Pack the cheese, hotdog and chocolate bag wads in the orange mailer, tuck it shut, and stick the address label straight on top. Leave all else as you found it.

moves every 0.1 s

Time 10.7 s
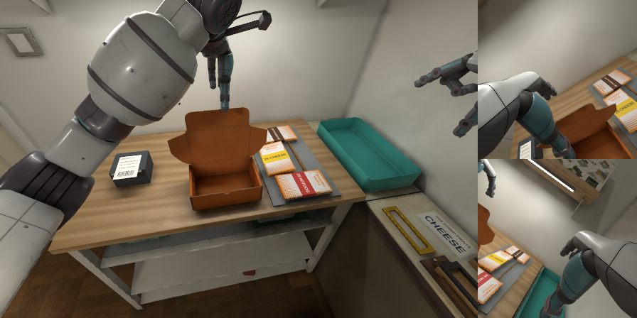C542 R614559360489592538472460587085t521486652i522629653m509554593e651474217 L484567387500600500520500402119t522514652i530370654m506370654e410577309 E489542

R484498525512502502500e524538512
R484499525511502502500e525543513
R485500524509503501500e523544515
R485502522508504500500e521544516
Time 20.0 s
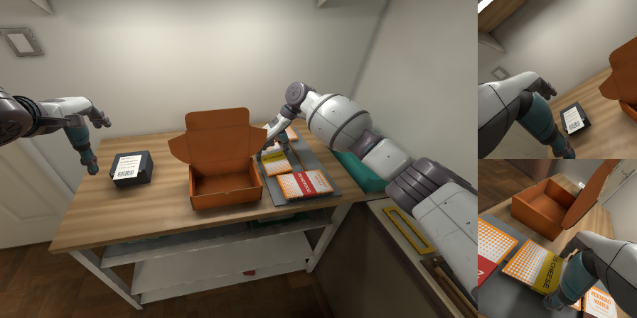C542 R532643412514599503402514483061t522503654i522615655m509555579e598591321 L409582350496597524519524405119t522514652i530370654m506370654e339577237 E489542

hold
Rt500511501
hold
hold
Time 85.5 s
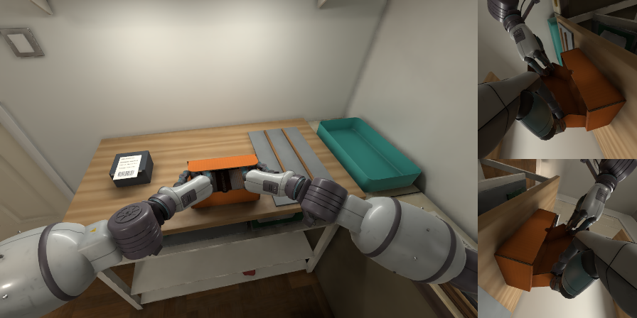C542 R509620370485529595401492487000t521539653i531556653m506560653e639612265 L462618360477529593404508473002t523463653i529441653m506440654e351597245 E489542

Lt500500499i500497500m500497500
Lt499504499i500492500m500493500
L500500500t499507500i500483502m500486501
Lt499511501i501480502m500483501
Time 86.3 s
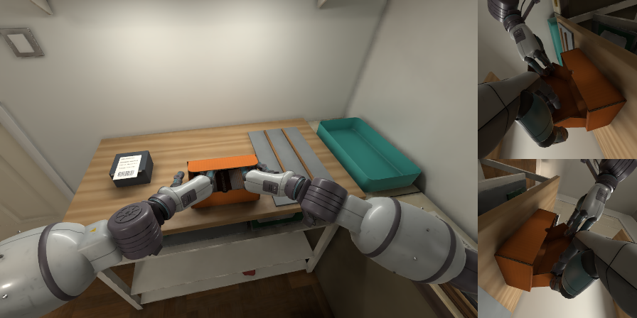C542 R509620370485529595401492487000t522539653i531556653m506559654e639612265 L462618360477529593404508473046t521480653i530413654m506414654e351597245 E489542

Lt500497500
Lt500497500i500499500
L500500500t500497500
L500498492t500497500
L501494480t500497500e494496492
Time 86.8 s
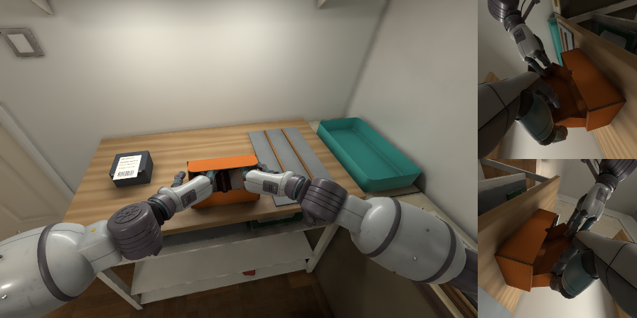C542 R509620370485529595401492486000t522539653i531556653m506559654e639612265 L462617359477529593404508473043t522476653i530412654m506412654e351597244 E489542

L499491471500499499500t500497500e491495487
L496489469499498498500
L489489475498495494500
L482490483496492489500
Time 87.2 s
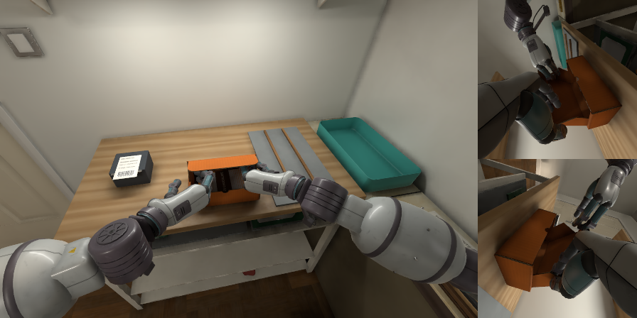C542 R509620370485529595401492486000t522539653i531556653m506560654e639612265 L460613347475531592405511470040t522473653i530412654m506412654e347595238 E489542

Rt506518495i498490495 L478490490495489486500
L478488494495488485500
L484486499495488485500
L491484503495488485500e504503507
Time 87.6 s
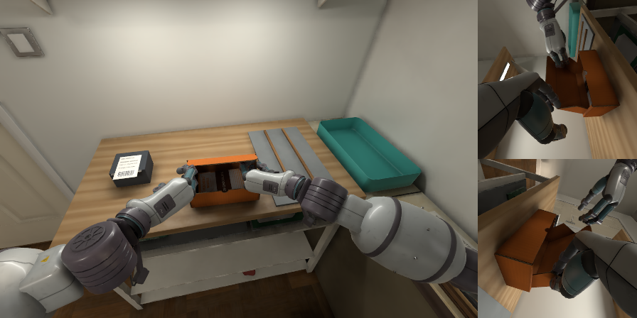C542 R509619370485529595401492486000t522539653i530557653m506560654e639612265 L451609343469544584415527454040t522473653i530412654m506412654e345595232 E489542

L499481508495488486500
L505479511495488486500
L509478511495488485500
L509477512495488485500
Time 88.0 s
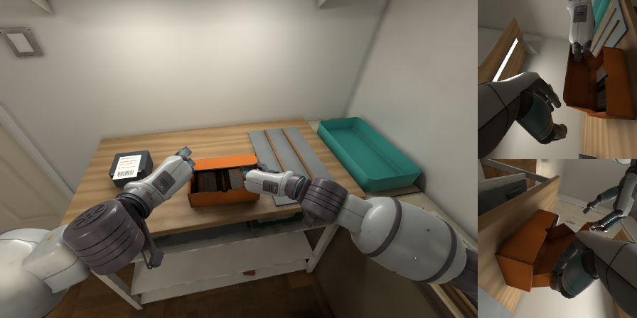C542 R509619370485529595401492487000t522540653i530557653m506560654e639612265 L452601346466557575432540439040t522473653i530412654m506412654e350599241 E489542

L510478512495488486500
L511480512495488486500e527511535
L514483512495488486500
L516485513495488485500
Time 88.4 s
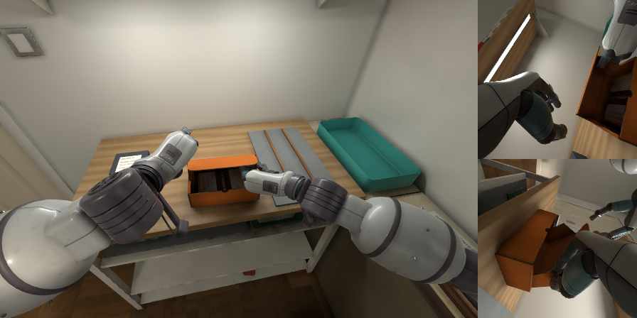C542 R509620370485529595401492487000t522540653i530557653m506560654e639612265 L457593351468570564453547425040t522473653i530412654m506412654e361604255 E489542

L519490513494488485500
L521491513495488486500
L523493512495488486500e542514533
L524495512495488486500e543512531
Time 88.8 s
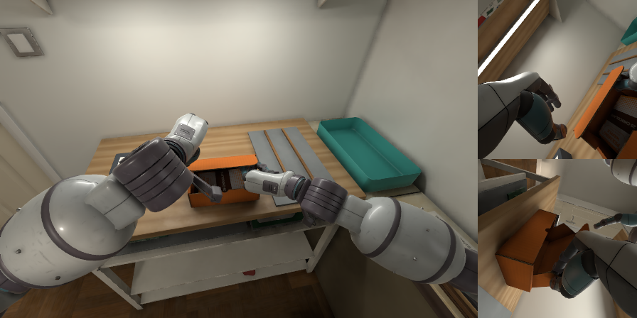C542 R509620370485529595401492487000t522540653i530557653m506560654e639612265 L465590356474581553477548415040t522473653i530412654m506412654e378611269 E489542

L524495512495488486500e543512528
L523496512495488485500e543512525
L521502511495488485500e540513517
Rt507517495m500495497 L518510510495489486500
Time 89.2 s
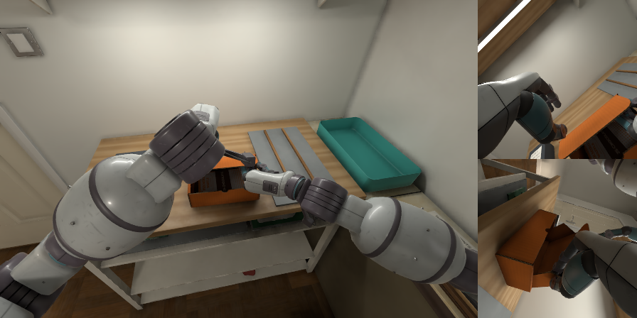C542 R509620370485529595401492487000t522540653i530557653m506560654e639612265 L475589360485589542503543410040t522473653i530412654m506412654e395616279 E489542

L513515507496490489500
L508515504497493492500
L504510502499496495500
L501504502500498498500
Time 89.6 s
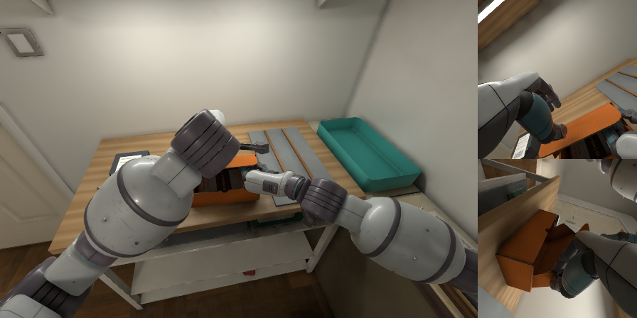C542 R509620370485529595401492487000t522540653i530557653m505560654e639612265 L480595362492593537518538409040t522473653i530412654m506412654e404622279 E489542

hold
L500500500
Rt506515496i499491496m501496498
Rt503507498i500496498m501498499
Rt500499500i501500500m499500500
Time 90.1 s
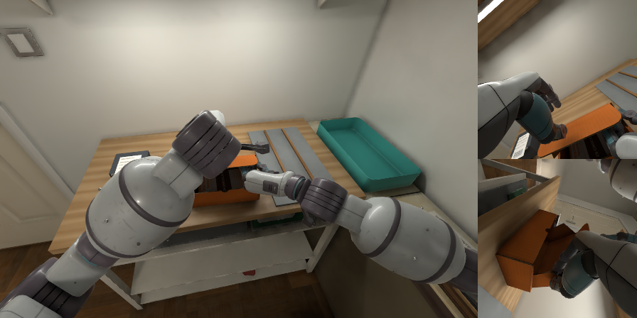C542 R509620370485529595401492487000t522539653i530557653m506560654e639612265 L480595362492593537519538409040t522473653i530412654m506412654e404622279 E489542

Ri500501500m499500500
Rt500499500m500501500
Ri500501500m500501500
Rt501499500i500502500m500502500
Rt501495500i500511502m500507500
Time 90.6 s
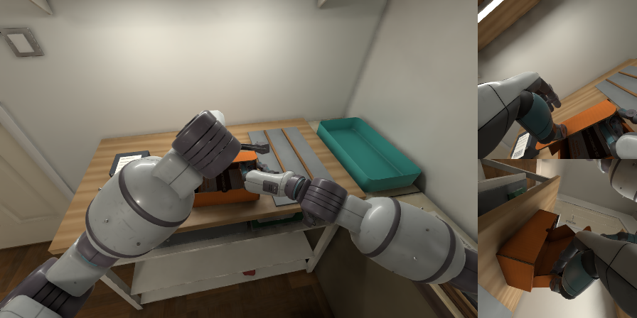C542 R509620370485529595401492487003t521537653i530559653m505562654e639612265 L480595362492593537518538409040t522472653i530412654m506412654e404622279 E489542

Rt501493500i500514501m501511500
Rt500496500i500514501m501513500
Rt499500500
Rt499503500
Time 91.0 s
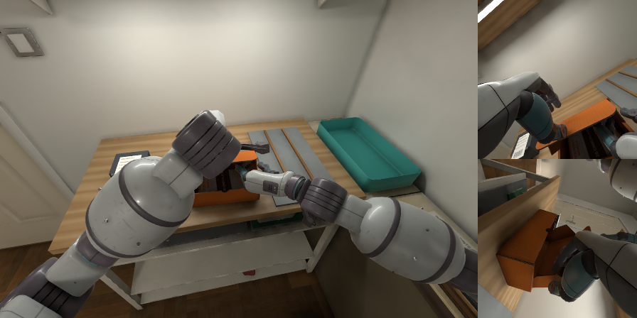C542 R509620370485529595401492487021t522532653i530573654m506574654e639612265 L480595362492593537518538409040t522472653i530412654m506412654e404622279 E489542

Rt500504500i500502500
Rt500504500
hold
Rt500503500
